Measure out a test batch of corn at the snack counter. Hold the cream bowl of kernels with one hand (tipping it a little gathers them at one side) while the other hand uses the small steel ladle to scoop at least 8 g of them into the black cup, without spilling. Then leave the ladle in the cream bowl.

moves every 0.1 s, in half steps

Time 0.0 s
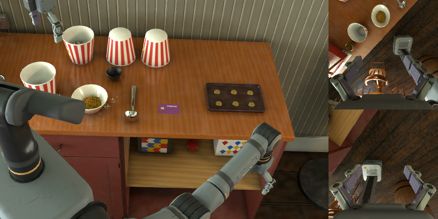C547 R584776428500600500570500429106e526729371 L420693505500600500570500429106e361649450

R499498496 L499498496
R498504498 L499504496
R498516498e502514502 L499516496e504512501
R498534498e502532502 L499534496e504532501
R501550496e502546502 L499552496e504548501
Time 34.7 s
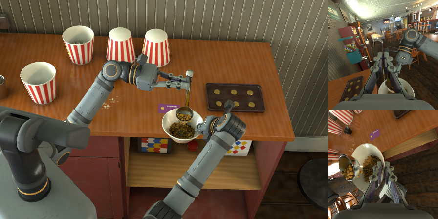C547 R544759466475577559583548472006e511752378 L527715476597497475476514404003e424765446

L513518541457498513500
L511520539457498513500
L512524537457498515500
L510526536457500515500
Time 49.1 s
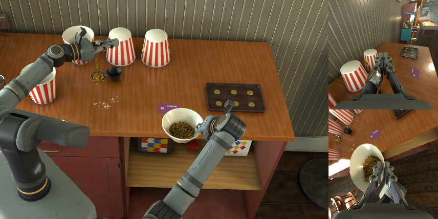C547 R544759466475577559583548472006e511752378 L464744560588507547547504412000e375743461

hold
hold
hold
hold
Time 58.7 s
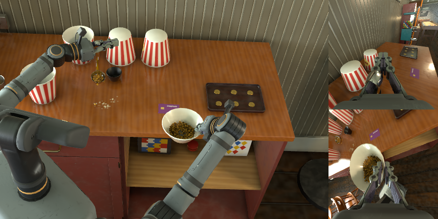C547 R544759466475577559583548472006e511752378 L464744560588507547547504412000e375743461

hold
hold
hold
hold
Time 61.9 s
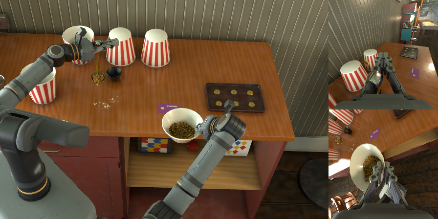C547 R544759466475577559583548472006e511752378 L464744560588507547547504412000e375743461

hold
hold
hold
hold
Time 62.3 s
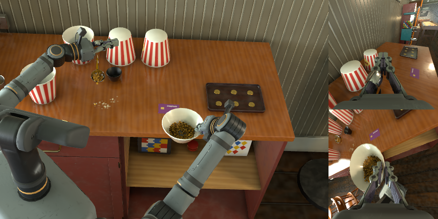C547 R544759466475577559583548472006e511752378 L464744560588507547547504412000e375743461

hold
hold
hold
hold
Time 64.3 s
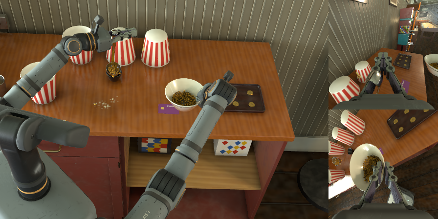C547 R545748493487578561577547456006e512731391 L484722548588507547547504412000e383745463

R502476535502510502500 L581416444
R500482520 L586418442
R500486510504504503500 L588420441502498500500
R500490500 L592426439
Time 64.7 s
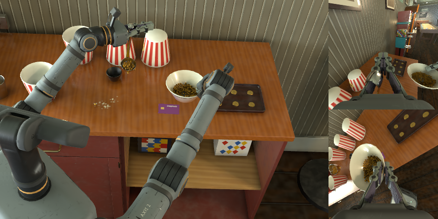C547 R546746498490578562574547453006e514722393 L497709540588507547547503412000e401749465

L592430439
R499494494502500500500 L592438439500500500500
R497494493 L590444439
L588456441
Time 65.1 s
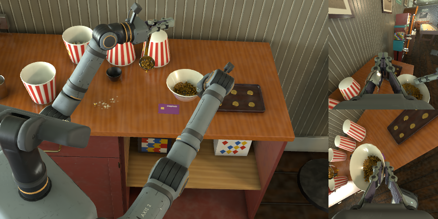C547 R546745499490577563574548453006e513722394 L516697529587507548548504412000e425750461

L586464442
L581474446
L578480449
L572488452
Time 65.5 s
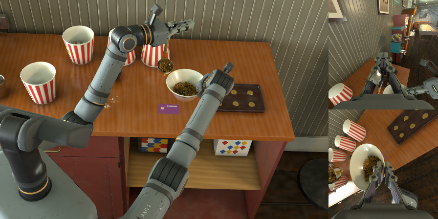C547 R546745499490577563574548453006e513722394 L530692521587507548548504412000e443748454

L565494455
L556494459500498500500
L551496463
L543496467
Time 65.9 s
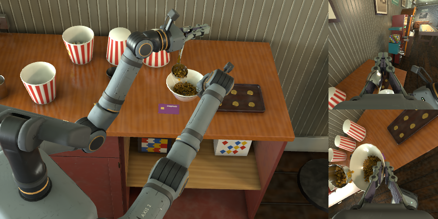C547 R546745499490577563574548453006e513722394 L543691513587507549548504413000e453746446

L535498474
L526496478
R497496495 L521496484
L512498488
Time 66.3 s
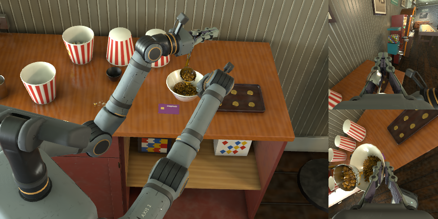C547 R546745499490577563574548453006e513722394 L549691510587507549549504413000e458745442

L508498491
hold
L499496494
hold
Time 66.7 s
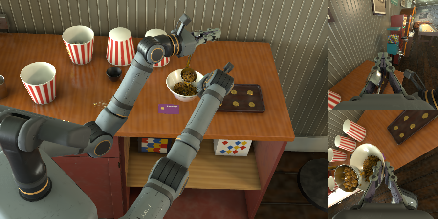C547 R546745499490577563574548453006e513722394 L550691509587507549548504413000e458744441

hold
hold
hold
hold
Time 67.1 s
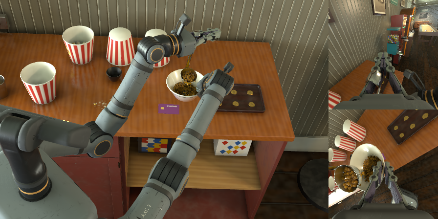C547 R546745499490577563574548453006e513722394 L550691509587507549548504413000e458744441

R497494493
R496494491
hold
hold
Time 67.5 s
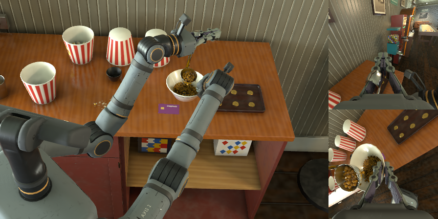C547 R546745499490577563574548453006e513723393 L550691509587507549548504413000e458744441

hold
hold
L499496496
hold
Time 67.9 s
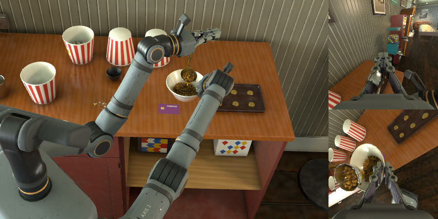C547 R546745499490577563574548453006e513723394 L550691509587507549548504413000e458744441

hold
hold
hold
hold
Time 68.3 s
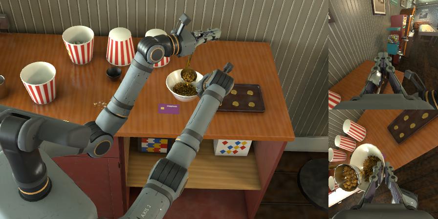C547 R546745499490577563574548453006e513723394 L550691509587507549548504413000e458744441

hold
hold
hold
L497496495
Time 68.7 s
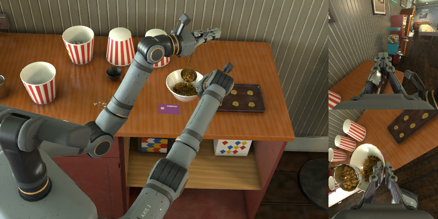C547 R546745499490577563574548453006e513723394 L550691509587507549548504413000e458744441

hold
hold
hold
L499496496
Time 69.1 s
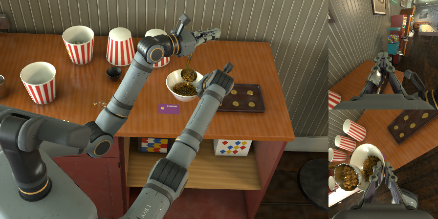C547 R546745499490577563574548453006e513723394 L550691509587507549548504413000e458744441

L499498496
L499508496
L500520498
L500534498
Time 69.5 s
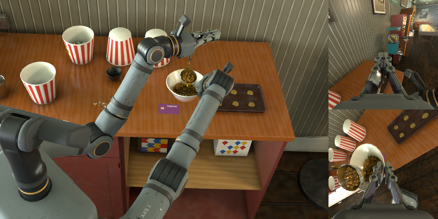C547 R546745499490577563574548453006e513723394 L550692509587507549548504413000e458745441

L498544498
L499552496
L499550496
L499544496
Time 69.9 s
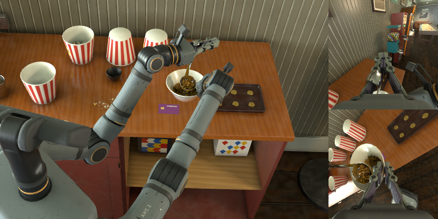C547 R546745499490577563574548453006e513723394 L550702509587507549548504413000e456750438

L496534497
L495526505494500499500
L493520517486500498500
L490516533475500493500
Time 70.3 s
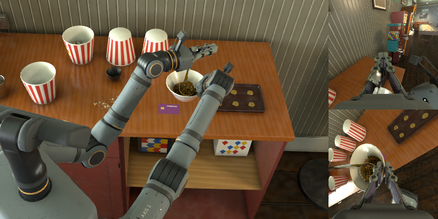C547 R546745498490577563574548453006e513723394 L550708511587508548548500413000e453753438

L488514545467500492500
L484516554461498491500
L482518556457498490500
L482518556457498490500
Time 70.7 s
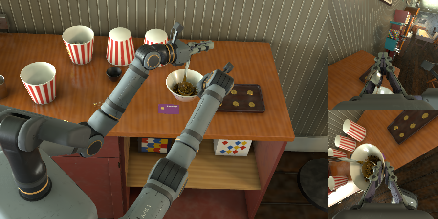C547 R546745499490577563574548453006e513723393 L548712520587514546548478415000e450749446

L482520554457498490500
L483524552457498490500
L483528550455498490500
L483532548457498490500
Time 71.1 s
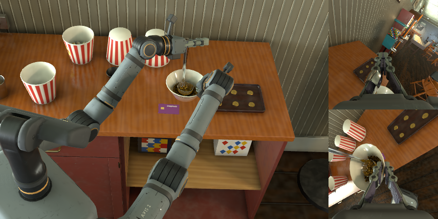C547 R546745499490577563574547453006e513723394 L545716531588521542547453425000e446745454

L484534546457496490500
L486538542459496491500
L487538536459498493500
L490538531463498493500
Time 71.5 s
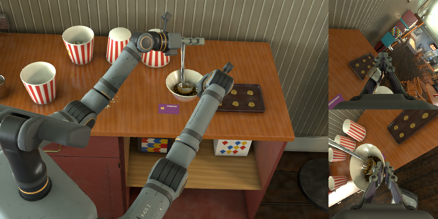C547 R546745499490578562574547453006e513723394 L543724539589526537544432442000e444740459

L492534523467500494500
L495528517472500495500
L494522511478500496500
hold
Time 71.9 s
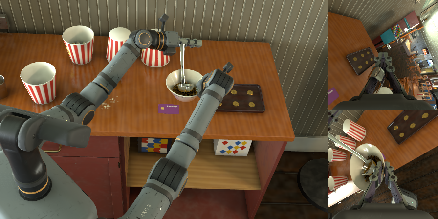C547 R546745499490578562574547453006e513723394 L542729544590529532542421455000e443735462

hold
hold
L499496494
hold
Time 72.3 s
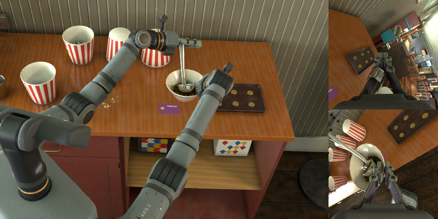C547 R546745499490578562574547452006e513723394 L542731544590530532542420458000e443735463

hold
hold
hold
hold
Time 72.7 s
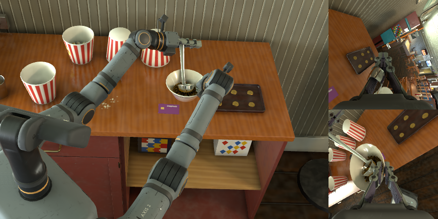C547 R546745499490578562574547452006e513723394 L542731545590530532542420458000e443735463

hold
hold
hold
hold
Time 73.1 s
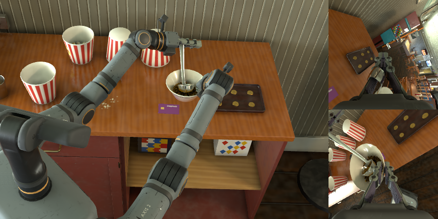C547 R546745499490578562574547452006e513723394 L542731544590530532542420458000e443735463

hold
hold
hold
hold
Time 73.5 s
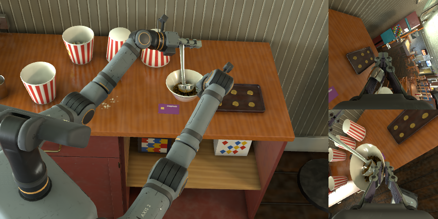C547 R546745499490578562574547452006e513723394 L542731544590530532542420458000e443735463

hold
hold
hold
hold
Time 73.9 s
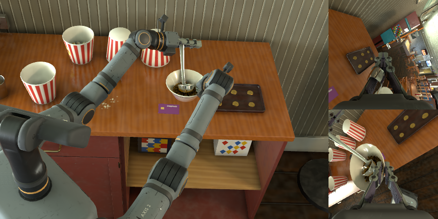C547 R546745499490578562574547452006e513723394 L542731544590530532542420458000e443735463

hold
hold
hold
hold
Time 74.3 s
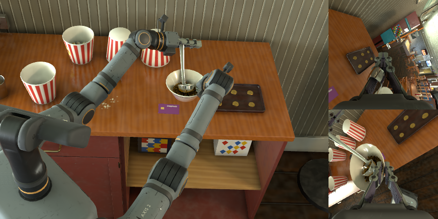C547 R546745499490578562574547452006e513723394 L542731544590530532542420458000e443735463

hold
hold
hold
hold
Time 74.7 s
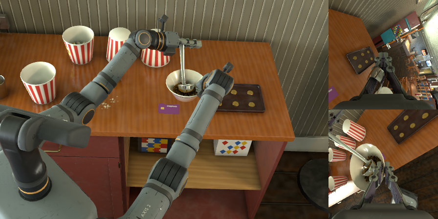C547 R546745499490578562574547452006e513723394 L542731544590530532542420458000e443735463

hold
hold
hold
hold
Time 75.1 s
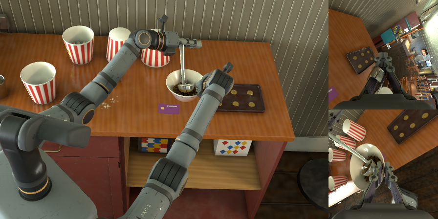C547 R546745499490578562574547452006e513723394 L542731544590530532542420458000e443735463

hold
hold
hold
hold
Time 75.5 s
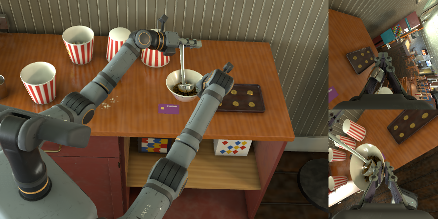C547 R546745499490578562574547452006e513723394 L542731544590530532542420458000e443735463

hold
hold
hold
hold
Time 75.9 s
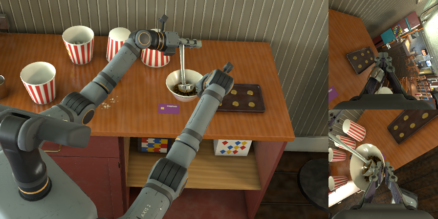C547 R546745499490578562574547452006e513723394 L542731544590530532542420458000e443735463

hold
hold
hold
hold
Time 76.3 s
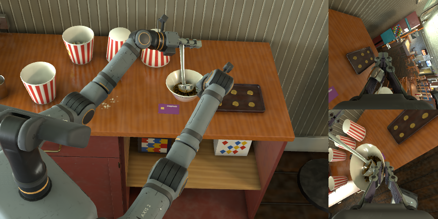C547 R546745499490578562574547452006e513723394 L542731544590530532542420458000e443735463

hold
hold
hold
hold
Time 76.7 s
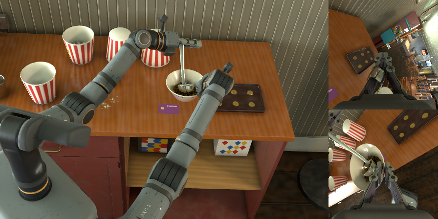C547 R546745499490578562574547452006e513723394 L542731544590530532542420458000e443735463

hold
hold
hold
hold
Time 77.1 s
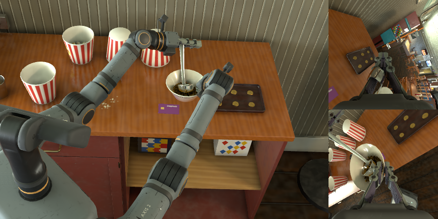C547 R546745499490578562574547452006e513723394 L542731544590530532542420458000e443735463

hold
hold
hold
hold
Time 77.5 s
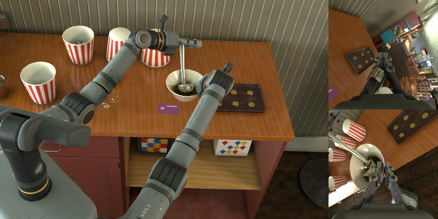C547 R546745499490578562574547452006e513723394 L542731544590530532542420458000e443735463

hold
hold
hold
hold
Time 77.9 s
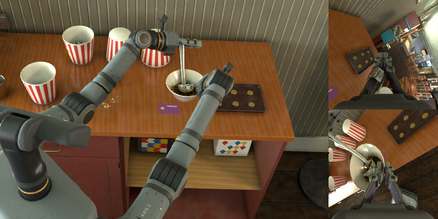C547 R546745499490578562574547452006e513723394 L542731544590530532542420458000e443735463

hold
hold
hold
hold
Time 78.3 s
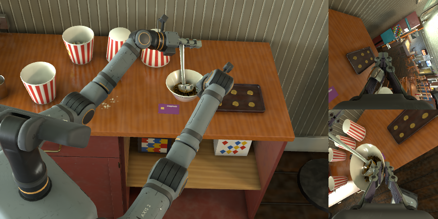C547 R546745499490578562574547452006e513723394 L542731544590530532542420458000e443735463

hold
hold
hold
hold
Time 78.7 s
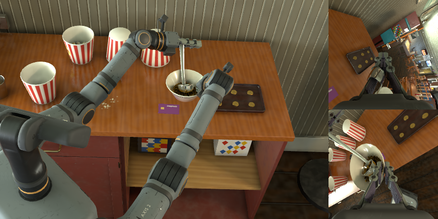C547 R546745499490578562574547452006e513723394 L542731544590530532542420458000e443735463

hold
hold
hold
hold
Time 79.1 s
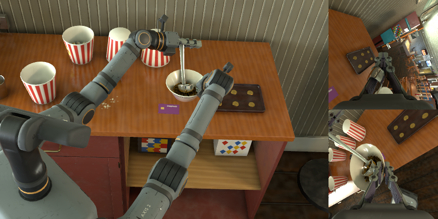C547 R546745499490578562574547452006e513723394 L542731544590530532542420458000e443735463

hold
hold
hold
hold
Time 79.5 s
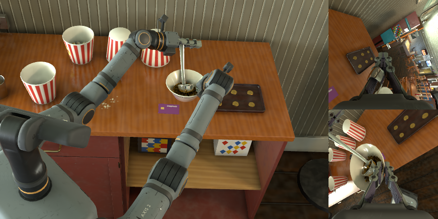C547 R546745499490578562574547452006e513723394 L542731544590530532542420458000e443735463

hold
hold
hold
hold
